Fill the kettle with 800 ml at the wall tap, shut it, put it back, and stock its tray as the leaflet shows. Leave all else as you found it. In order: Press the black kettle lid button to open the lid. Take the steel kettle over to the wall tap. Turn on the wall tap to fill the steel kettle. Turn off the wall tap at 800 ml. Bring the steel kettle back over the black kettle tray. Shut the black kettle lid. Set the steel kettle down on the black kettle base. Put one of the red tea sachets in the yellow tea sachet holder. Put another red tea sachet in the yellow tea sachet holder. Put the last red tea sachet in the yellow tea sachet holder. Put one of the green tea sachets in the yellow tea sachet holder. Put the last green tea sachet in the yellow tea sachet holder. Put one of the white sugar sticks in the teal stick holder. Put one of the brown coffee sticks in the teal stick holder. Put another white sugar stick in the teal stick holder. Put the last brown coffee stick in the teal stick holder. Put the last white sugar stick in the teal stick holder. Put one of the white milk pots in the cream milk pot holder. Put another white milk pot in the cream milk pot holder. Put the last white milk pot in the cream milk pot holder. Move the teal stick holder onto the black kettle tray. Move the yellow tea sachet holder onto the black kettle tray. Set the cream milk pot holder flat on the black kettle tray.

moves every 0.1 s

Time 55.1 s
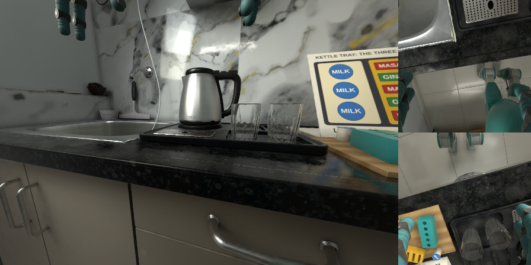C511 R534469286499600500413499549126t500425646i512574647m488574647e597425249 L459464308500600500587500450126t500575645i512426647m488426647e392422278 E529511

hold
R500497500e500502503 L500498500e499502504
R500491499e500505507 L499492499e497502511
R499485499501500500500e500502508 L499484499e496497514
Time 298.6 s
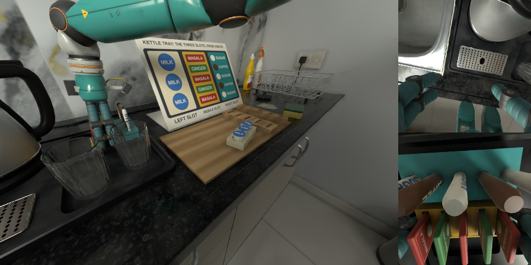C530 R437544325491599492562499422107t500437646i512561647m488561648e514478312 L415498251499600501567500574070t500544646i512458647m488458647e399420180 E462530

Rt500498500i500504500m500504500
R501500500t500496500i500505500m500505500
R501486501501502501500t500488500i500508501m500509500
R503469502500504501500t500488499i500511499m500508499
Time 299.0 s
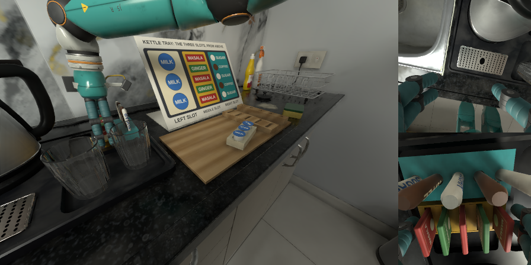C530 R437542325491599493561500421118t500432646i512567647m488568647e515477313 L415498251499600501567500574070t500544646i512458647m488458647e399420180 E462530

R511456501500508501500i500507499m500506499
R523455500500512501500t500498499
R534459500499514501500t500501500i500501500
R543468500498516501500m500501500
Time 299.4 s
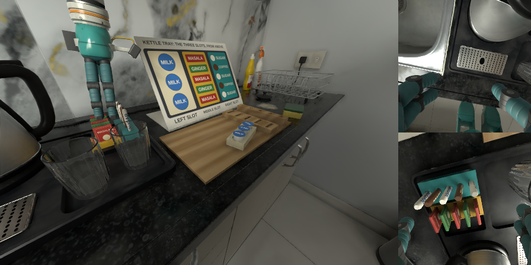C530 R449521326488599495545501411126t500425645i512574646m488573647e528467321 L416498251499600501567500574070t500544646i512458647m488458647e400420180 E462530

R550477501499518501500
R553484501499519501500
R554489500498520501500
R556494500498521501500
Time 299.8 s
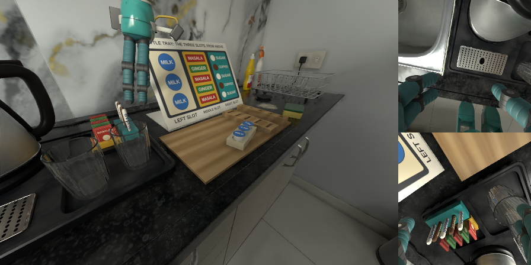C530 R469514326484599498520501402126t500425645i512574646m488574647e553462327 L415498251499600501567500574070t500544646i512458647m488458647e399420180 E462530

R555498501499521501500
R556502501499521500500
R555505500499520501500
R555508500499520501500
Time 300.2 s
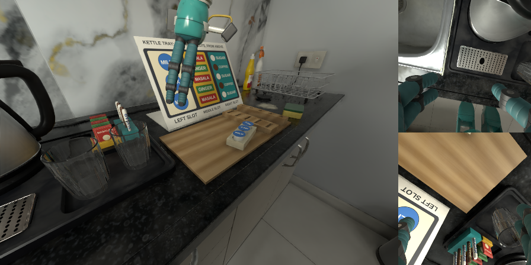C530 R497515326482598504485501401126t500425645i512574647m488574647e579459325 L415498251499600501567500574070t500544646i512458647m488458647e400420180 E462530

R555511501499520501500
R553514501500519501500
R552518500500518501500
R550522500500517501500
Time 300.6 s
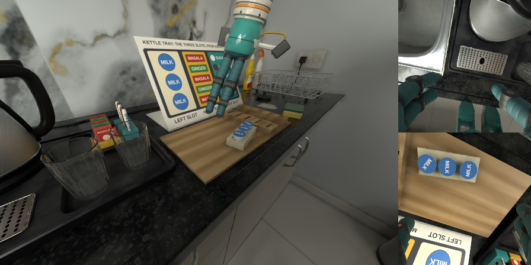C530 R520522327482598509457500410126t500425645i512574647m488574647e602454315 L416498251499600501567500574070t500544646i512458647m488458647e399420180 E462530

R543529500500515500500
R535534500500512500500
R520530500500508500500
R507522500500504500500
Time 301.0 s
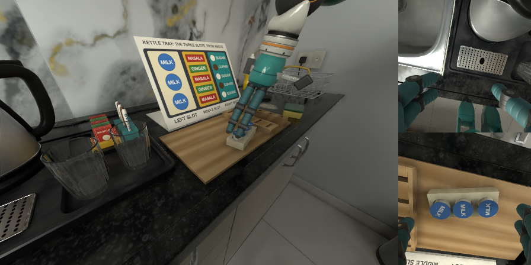C530 R533535327483598512443500418126t500425645i512574647m488574647e611451307 L415498251499600501567500574070t500544646i512458647m488458647e399420180 E462530

R501514500
R500508500500501500500
hold
R500501500
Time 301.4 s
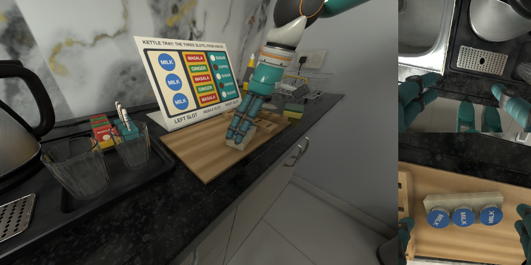C530 R533538327483598512442500419126t500425645i512574647m488574647e611453308 L415498251498600501567500574070t500544646i512458647m488458647e399420180 E462530

hold
hold
R500506501t500509500i500491500m500492500
R500512502500499500500t500512500i500488500m500488500
R500513501t500511500i500489500m500489500
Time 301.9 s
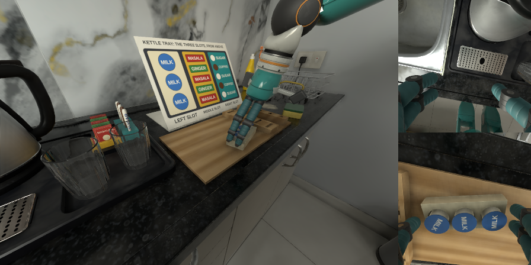C530 R533542328483598512443500418112t500435646i512564647m488564647e610454309 L416498251498600501567500574070t500544646i512458647m488458647e399420180 E462530

R500511501t500503501i500500501m500500501
R500507500t500508502i500494502m500494502
R500503500t500519502i500485502m500485502
Rt500526501i500478502m500479502
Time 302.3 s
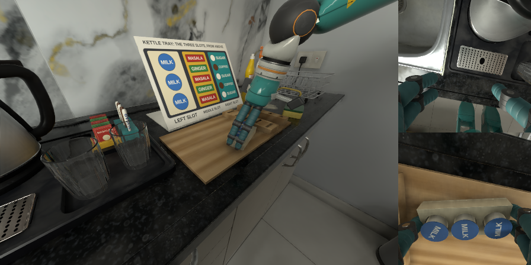C530 R533544328483598512442500418104t500440647i512561648m488561648e610456310 L416498251498600501567500574070t500544646i512458647m488458647e399420180 E462530

hold
Rt500526500i500479501m500480501
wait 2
R499498500
R495486499500498500500
R488473499500495500500
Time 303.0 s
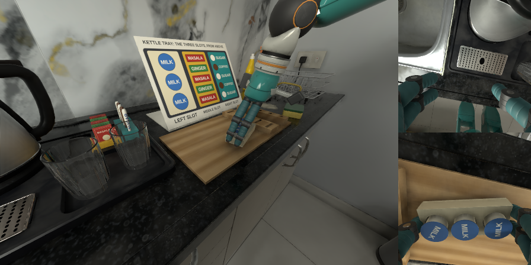C530 R531540327483598512444500417104t500440647i512561647m488561648e610455310 L416498251498600501567500574070t500544646i512458647m488458647e399420180 E462530

R476469498500491500500e490495507
R463471497500489500500e478503516
R457476497500487500500t500524501i500480502e469510521
R454480496500486500500e465512522
